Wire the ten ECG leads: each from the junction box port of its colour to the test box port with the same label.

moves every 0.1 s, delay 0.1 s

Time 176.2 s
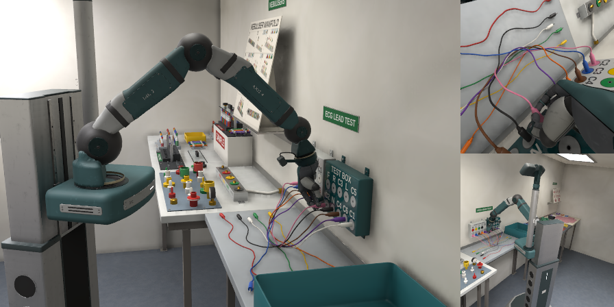C512 R564608574546573449491560579000t518536606i519556609m506545563e477499563

R508497502
R508497502t501517490
R508497502
R508497502
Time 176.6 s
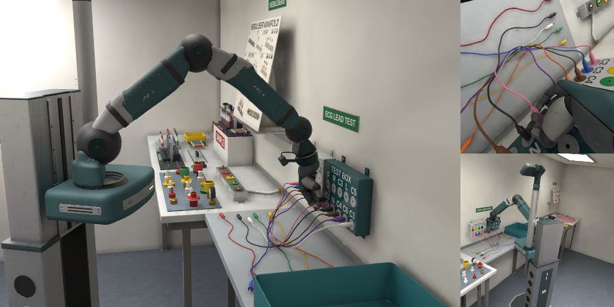C512 R565608575545573449491560579000t519536606i519556609m506545563e477500563

R509497502
R509498502
R508498501
R507498501
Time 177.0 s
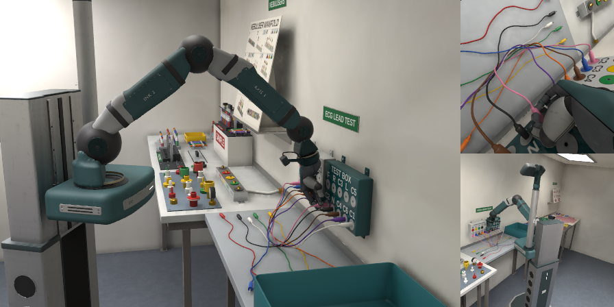C512 R566608575546573449491560579000t518536606i519556609m506545563e478500563

hold
hold
R504498501t501509495i502490494
R501498500t501500500i500499500
R499498499t500498500i500502500
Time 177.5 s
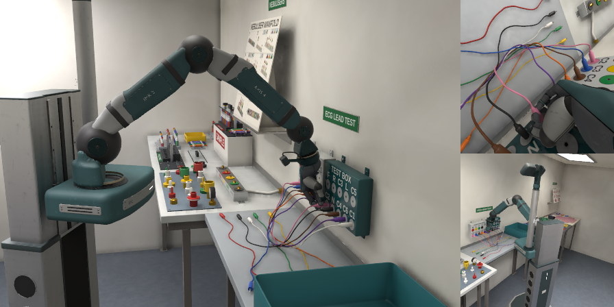C512 R566608575546573450491560579000t519536606i520556609m506545563e477500563

R496498498t500495502i499504500
R492499496t499491501i498509499m500499503
R488498496500501500500t499493502i498509498m500499507
R485492500t499498499i499506498m500498507
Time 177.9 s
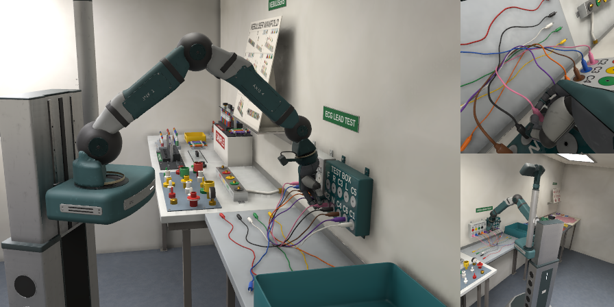C512 R564607574546573450491560579010t518529607i518564609m506544564e475497563

R483486505501501500500i500501499m500500506
R479478508503506500500t500501499i500498500m500500505
R474472508505511500500
R474471507506514499500
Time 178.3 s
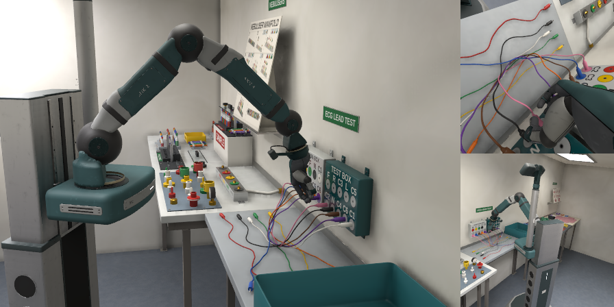C512 R557602575545574449495559581011t517529606i517566607m506543572e470492562

R476475506507516499500
R478480508508517500500
R478483510508517500500
R478486511508516500500
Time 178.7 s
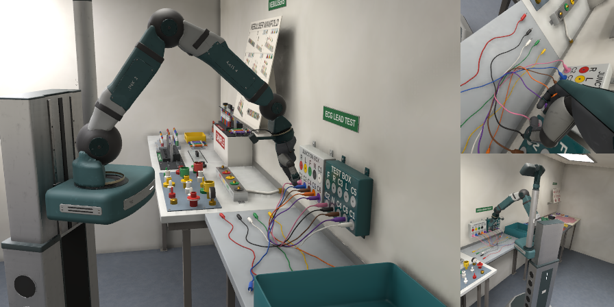C512 R545590579533579449517548586011t518528606i517566608m506543574e455482561

R477488513509516500500
R476491517509516500500
R475493520510515500500
R473496523510514500500
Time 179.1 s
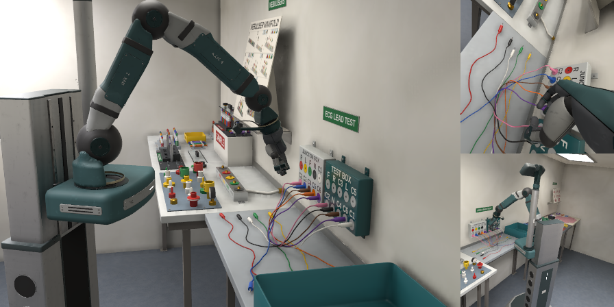C512 R535586584522585452535538585011t518528606i517565608m506543574e448478560

R472499525511514500500
R471501528512514500500
R470503530512514501500
R469505532513513502500
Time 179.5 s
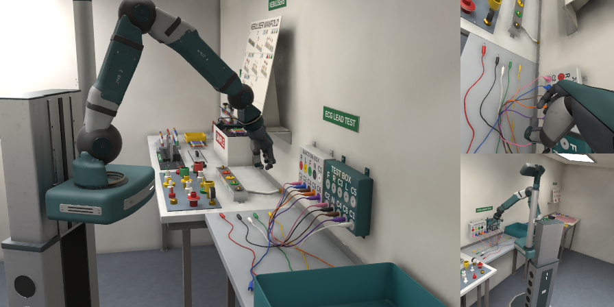C512 R523586594514592463553525581011t518528606i517565608m506543574e440475560

R469508533513513502500
R470510534514512502500
R471513534514512503500
R472516534514512504500
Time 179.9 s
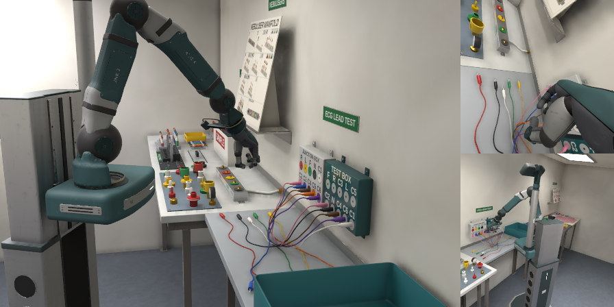C512 R511589608506598479567512573011t518529606i517565608m506543574e435474561

R474519533514511505500
R477521532514511505500
R479524530514511505500
R482530528513511506500
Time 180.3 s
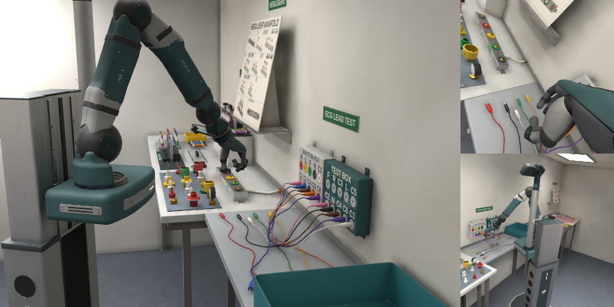C512 R499598623496600502580502560011t518529606i517565608m506543574e438476568

R484536525513511506500
R488543521512511505500
R491547517510509505500
R494548513507506504500
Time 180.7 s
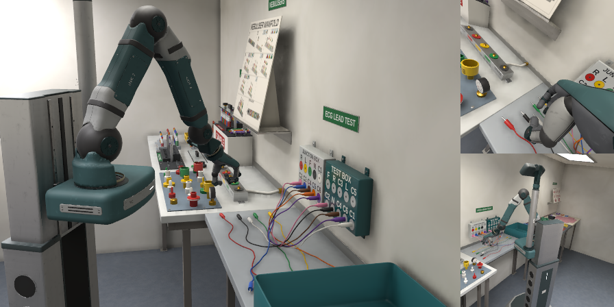C512 R493614633490597520589500546011t518529606i517565608m506543574e449486583

R497546508505504502500
R498537503
R499526501501501500500
R500514500
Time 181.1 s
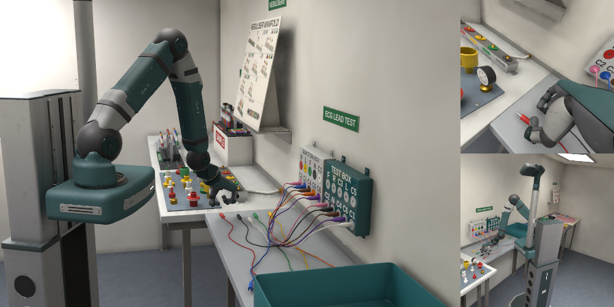C512 R491631637488596526591500542011t518529606i517565608m506543574e457496592

hold
hold
hold
hold
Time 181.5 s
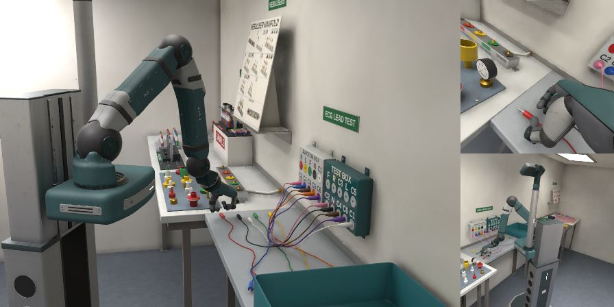C512 R491634637488596526591500542011t518529606i517565608m506543574e459499594

R500505500499499500500
R501511499
R501514499499499499500
R501512500
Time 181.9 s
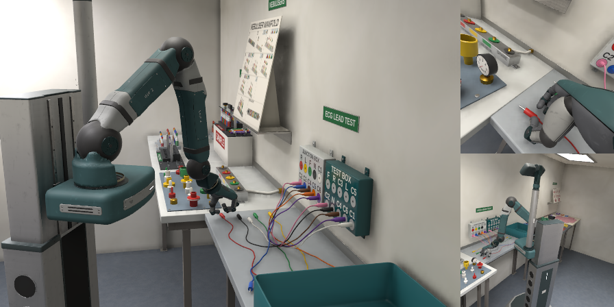C512 R492638637488596525590500543011t518529606i517565608m506543574e461502596

R500510500
R500507500
R500504500
hold
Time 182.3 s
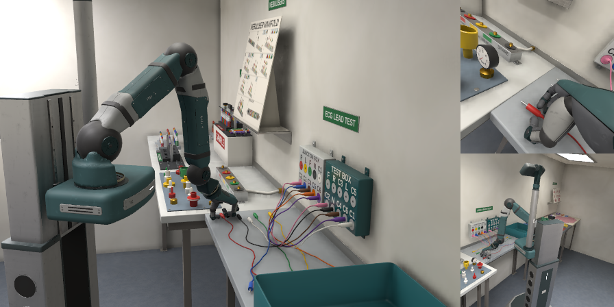C512 R492641637488596525590500543011t518529606i517565608m506543574e463504597

hold
Rt500504500i501495500
hold
Ri501495500
Ri500495500
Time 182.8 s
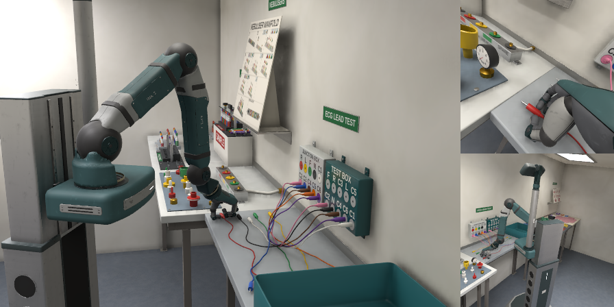C512 R492641637488596525590500543005t518532606i518561608m506543574e463505597

Rt500502500i500495500
Rt499498500i500495500
Rt500499500i500499500
Rt500502499i500499499
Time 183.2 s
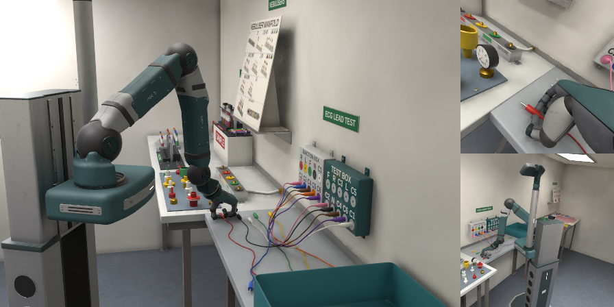C512 R492641637488596525590500543003t517531606i519556608m506543574e463505597

Rt501506498i501497498m500500497
Ri501496497
R500494500500501501500m500500497
R500484499t500505498i501494497m500500497
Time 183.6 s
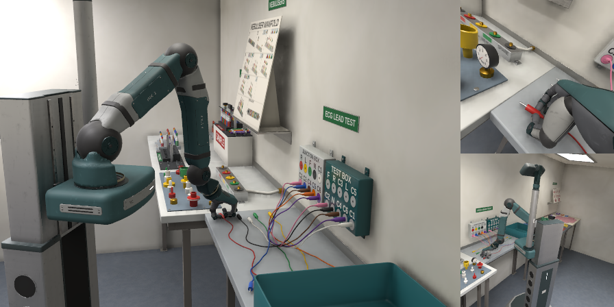C512 R492640637488596525590500543000t518534605i519556607m507543571e462504597

R500472499501504503500t500503499i500496499m500500497
R500462498503508506500t500501500i500498500m500500497
R501458497504512508500m500500497
R501460497504513510500m500501498
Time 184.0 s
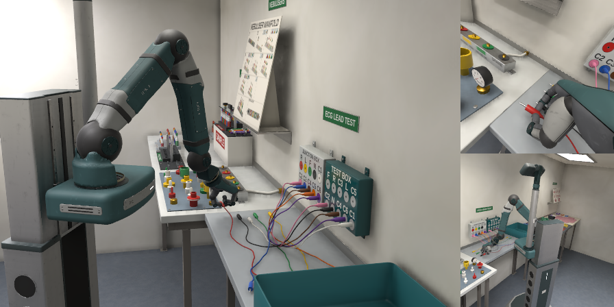C512 R492626636484594530594506533001t518534606i518557608m507543567e455492588

R502463497503514511500t500502499i501496498m500501498
R502466496503514511500t500503499
R502469496503515510500t500503498i501495497m500501498
R503472496503515510500t501504498
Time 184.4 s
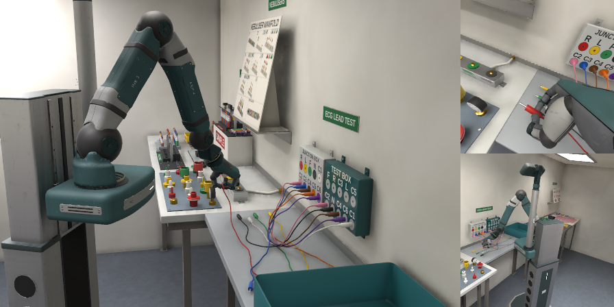C512 R492611635477589539597520513001t518534606i519556608m507545565e446482578

R504474497503515509500t501505498i501494497
R505476497503515509500m500500499
R507479496503515509500
R509481496503515508500
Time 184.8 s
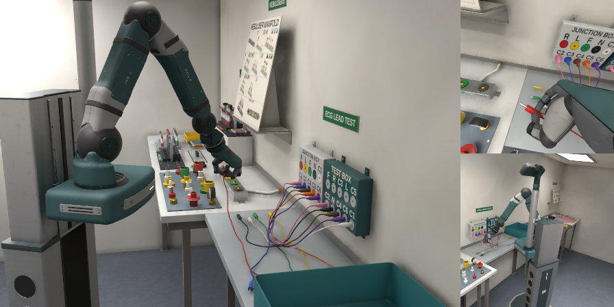C512 R494601634475584547595531494001t518535606i519556608m507545563e441479573

R511484496503515508500
R513487497502516508500
R516489497502516508500
R517491496502516507500
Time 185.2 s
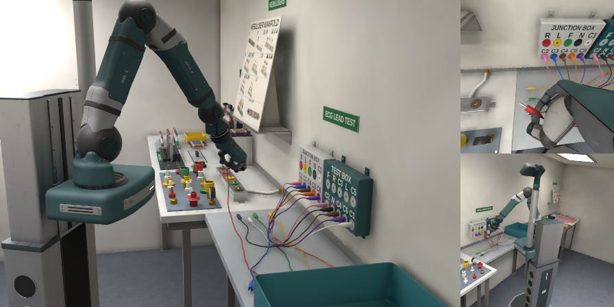C512 R499594633478579557585544472001t518535606i519556608m507545563e439477569

R518493496502516507500i501494497
R520494496502517507500t500506498
R522496497502517507500i501493497
R523497497502516506500
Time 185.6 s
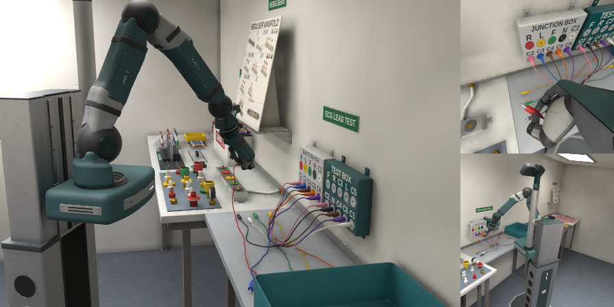C512 R507591632484575564573553456001t518535606i519556608m507545563e441477569

R523498496502516506500t501506497
R524498496502517506500
R524498497501517506500
R525498498501517506500
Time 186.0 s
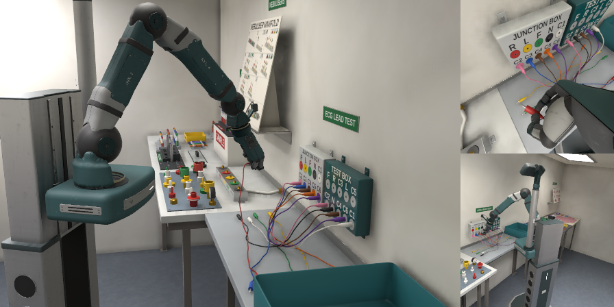C512 R518590632494572569552561440000t518535606i519555608m507545563e447480571

R525499498501517506500
R525498497501517506500
R526500497501517505500
R529503496501516504500
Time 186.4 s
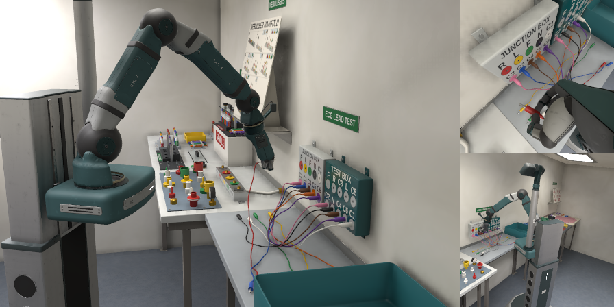C512 R529590631505571570530566431000t518535606i519556608m507545563e453484574

R528507496501513503500
R523510496500508502500
R515508496500504501500
R507503498
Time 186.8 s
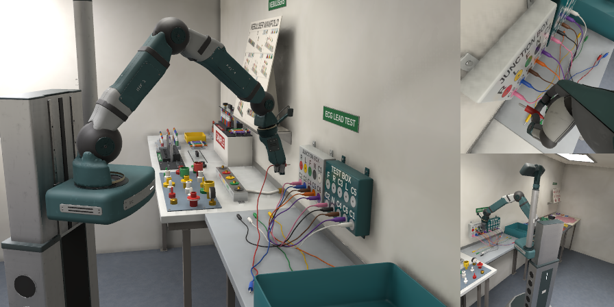C512 R539593630512571569518567428000t518535606i519556608m507545563e459488575

Rt501504499i501495497
Rt501502500i501497498
R500500499m500500501
Rm500500502
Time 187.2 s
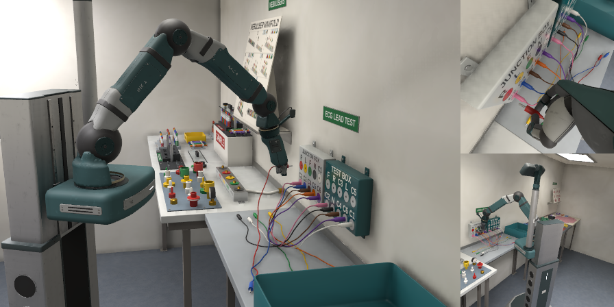C512 R540593629512571569518567428001t518534607i519556608m507545563e461489576

Rt501504498i501496497m500499502
Rt501506497i501494496
Rt501507497i501493496m500500499
hold
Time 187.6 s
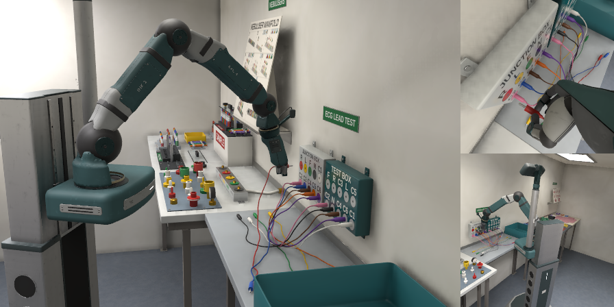C512 R540593629512571569518567428000t518534606i519555608m507544565e461489576

Rm500501498
hold
hold
R505499500
R510498499
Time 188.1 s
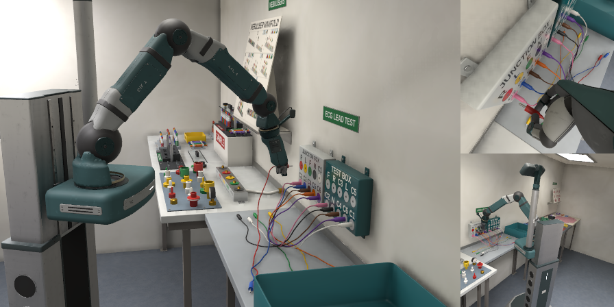C512 R540593629512571569518567428001t518535606i519555608m507545563e461490576

R512499500
R510500501
R508500502
R507499502
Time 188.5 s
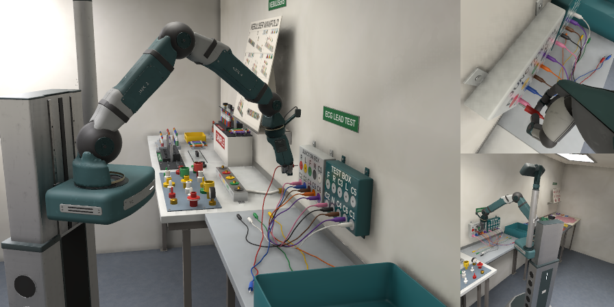C512 R545593630512571569518567428001t518535606i519555608m507545563e464492576

R506499501
R505500501500501500500
R505500501
R504500501500502500500
